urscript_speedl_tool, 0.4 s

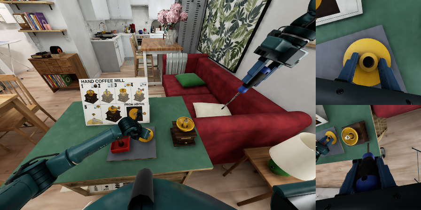R 327 172 335, -29 96 3, 96 29 5, 33. L -77 526 365, 23 87 43, 89 -1 -46, 39. Base. Head -6 40. Camera 1408, 0 64 77, 100 0 0

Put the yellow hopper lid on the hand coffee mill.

speedl(in_tool([0.000, 0.000, 0.000, 0.00, 0.00, 0.00]), a=5) # right
rq_move(255) # right
speedl(in_tool([0.003, 0.000, -0.004, -0.01, 0.01, -0.01]), a=5) # left
rq_move(254) # left
set_base([0.000, 0.000, 0.000])
set_head([0.00, 0.00])
